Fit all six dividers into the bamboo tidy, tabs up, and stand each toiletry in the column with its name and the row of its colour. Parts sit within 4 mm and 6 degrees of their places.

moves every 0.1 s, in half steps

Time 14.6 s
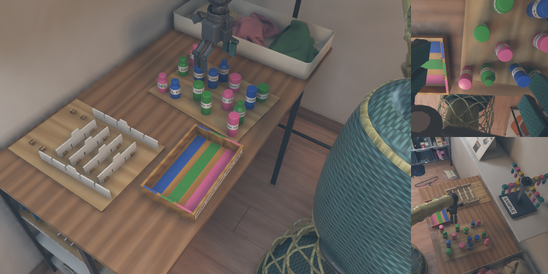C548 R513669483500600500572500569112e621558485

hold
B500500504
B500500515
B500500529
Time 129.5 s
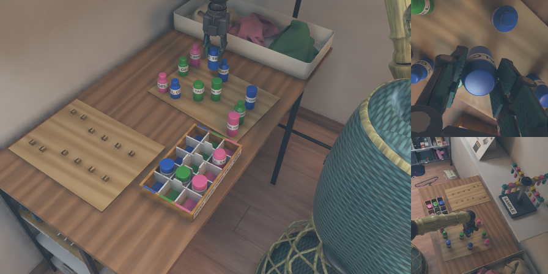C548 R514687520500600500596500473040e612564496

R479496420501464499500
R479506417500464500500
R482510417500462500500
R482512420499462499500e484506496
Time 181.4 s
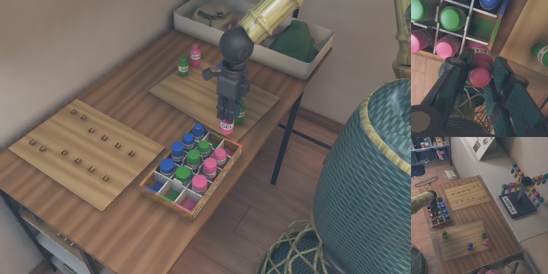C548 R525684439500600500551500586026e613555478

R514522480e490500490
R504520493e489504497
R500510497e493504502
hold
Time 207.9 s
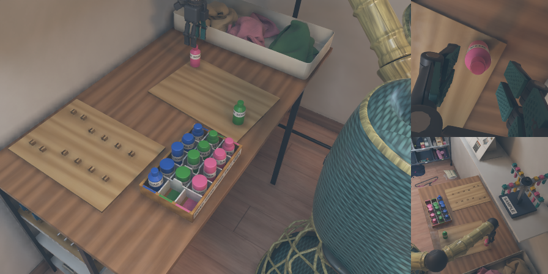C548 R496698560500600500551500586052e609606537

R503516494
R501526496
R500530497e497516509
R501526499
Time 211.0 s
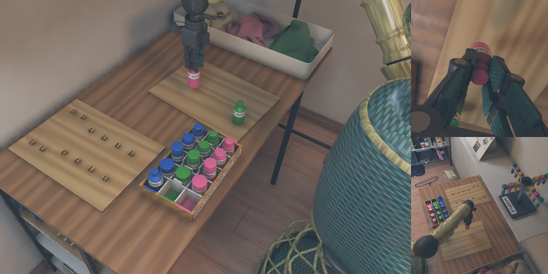C548 R497688503500600500551500586019e607586520

R500486392e479472458
R500486390e479472455
R501488388e476474453
R500488390e475476451
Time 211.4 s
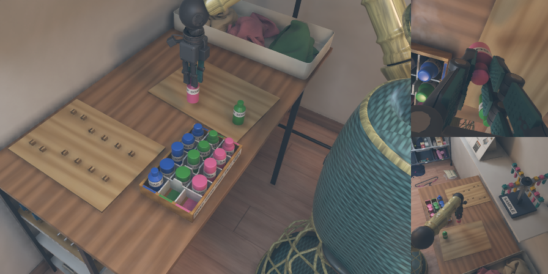C548 R496686479500600500551500586019e602579510

R501488391e476476450
R501486391e475478448
R501488391e474480446
R500488390e473480444
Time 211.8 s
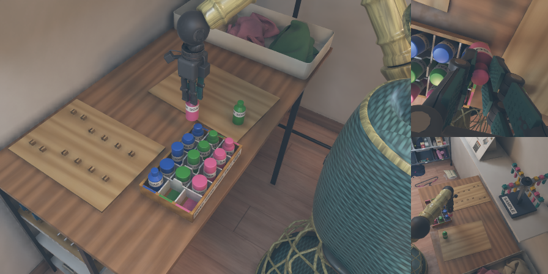C548 R496683455500600500551500586019e596574498

R500488390e473482441
R501486391e474482440
R501488391e474486440
R501488391e474486437
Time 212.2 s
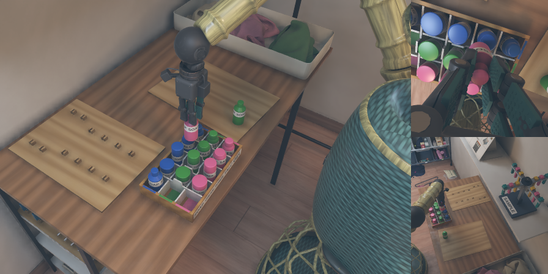C548 R496681431500600500551500586019e590570485

R501488391e473488436
R501486391e476490436
R501486391e476492433
R501490391e477494431
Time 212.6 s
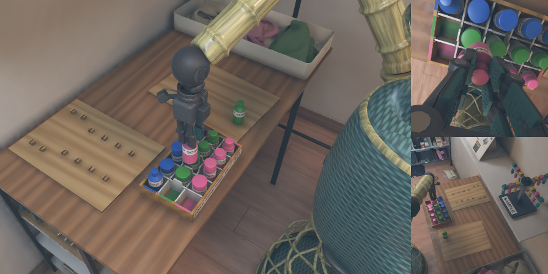C548 R496678410500600500551500586019e585567470

R501498397e476498433
R500508407e474504440
R501530438
R501548470
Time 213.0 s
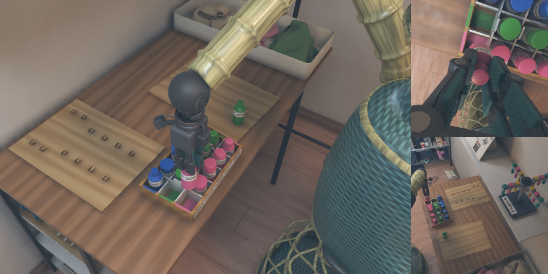C548 R496681388500600501551499586019e579568456

R498544493
R500526500
R501512501
hold
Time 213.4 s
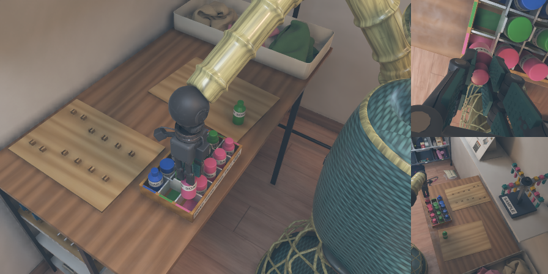C548 R496687387500600500551500586019e576570454

hold
hold
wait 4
R500508500
R500520500
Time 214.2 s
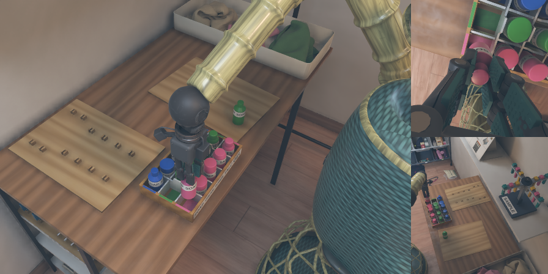C548 R496688387500600500551500586019e576570454

R500538500e480516501
R500550500e471528514
R500554500e464536521
R500550500e469532515
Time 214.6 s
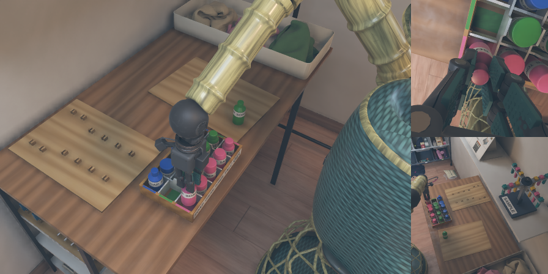C548 R496698387500600500551500586019e570575457

R500538500e476524508
R501528499e482522510
R500518500e485520513
R501514501e486518515
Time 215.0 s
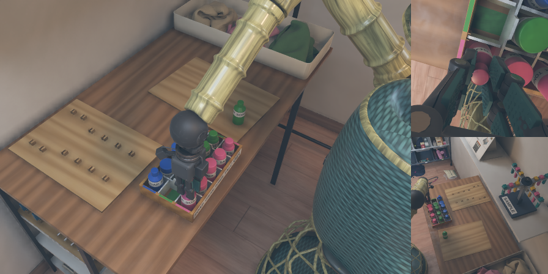C548 R496705387500600500551500586019e566580459

Re493510510
hold
R500502500
hold
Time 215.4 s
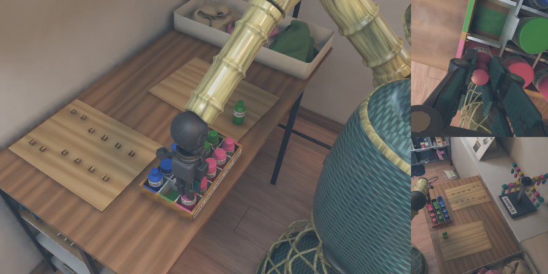C548 R496706387500600500551500586019e565582460

R500502500501500499510
R500502500500500500506
hold
hold
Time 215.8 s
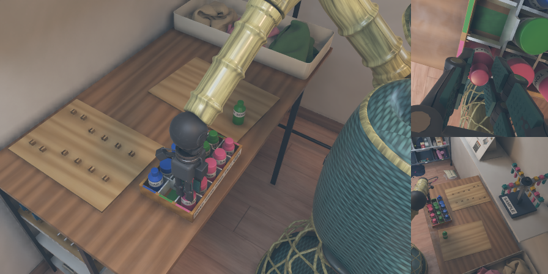C548 R496706387500600500551500586025e565582460

R500498500
R501486499
R503470503
R511454524
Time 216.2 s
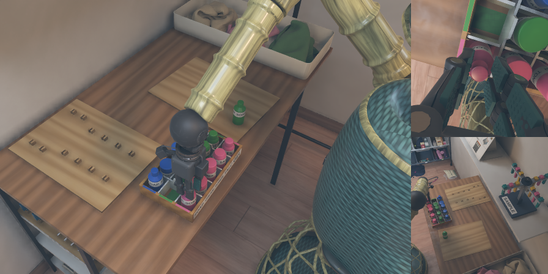C548 R496703387500600500551500586025e567580461

R521446548500500500535e541476550
R532464574e547478567
R539490592e549484574
R544502599e552488576
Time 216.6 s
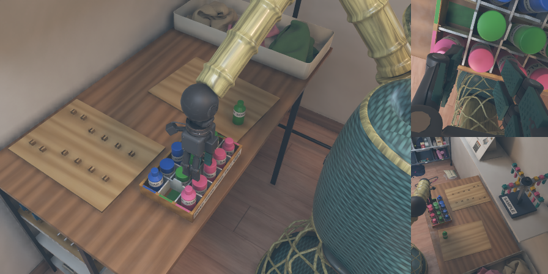C548 R503696402500600500551500586060e577575474

R545504601e554490574
R545502601e556492572
R544502599e559494572
R544504599e561498569
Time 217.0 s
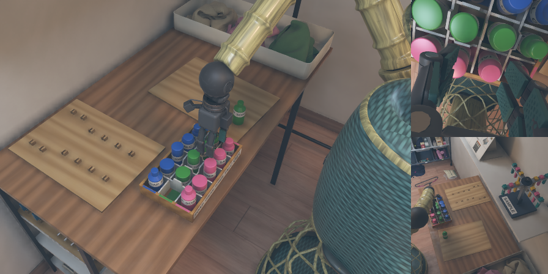C548 R513696424500600499551501586060e590573490

R544504599e565500568
R544502602e567502566
R542502601e568504565
R544502599e570508563
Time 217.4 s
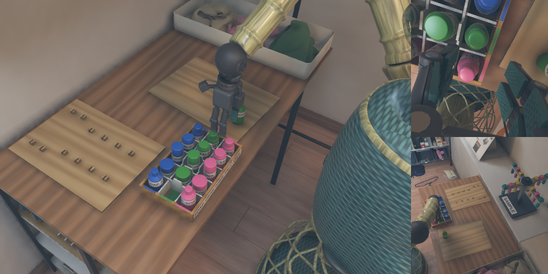C548 R523697446500600499551501586060e605574506

R544502599e572510560
R544502599e575512557
R541504594e572516552
R535502580e562514542
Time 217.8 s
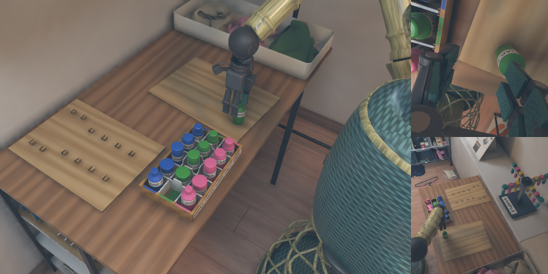C548 R533698467500600499551501586060e622577519

R527500564e549512533
R518500542
R509500525
R503500511
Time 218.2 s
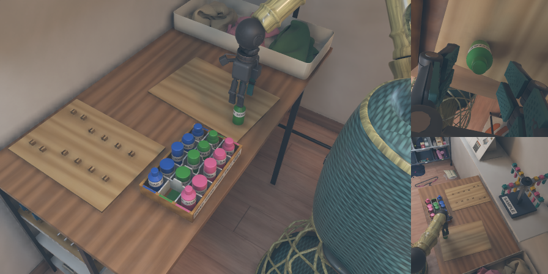C548 R537698477500600499551501586060e630579524

hold
hold
R501508496500500500470
R501516493
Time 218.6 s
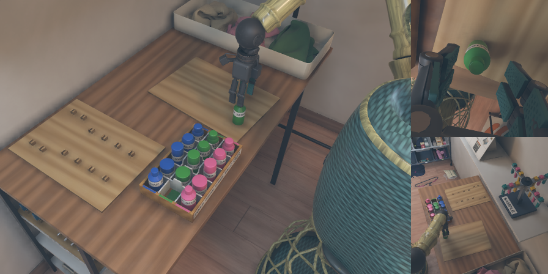C548 R538699477500600500551500586060e630579524

R500524494
R498528496e483508500
R500526497e484508502
R501518499e490506502
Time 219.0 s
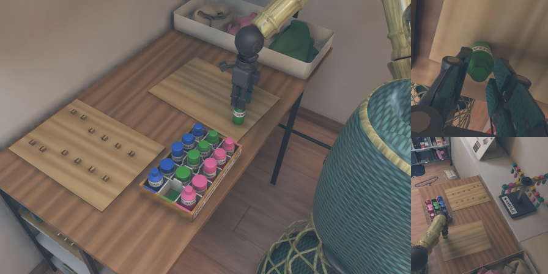C548 R537704476500600500551500586030e626581524

R500508500e496502502
Re499500501
hold
R501500499501500501486
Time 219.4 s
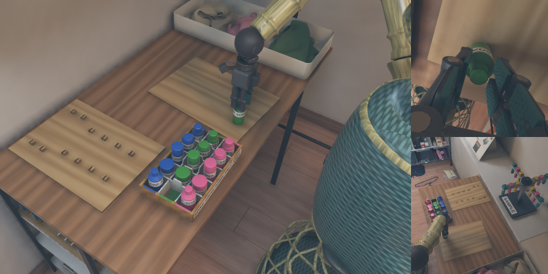C548 R537705476500600500551500586030e626581524

hold
hold
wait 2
R500498500500500500496
hold
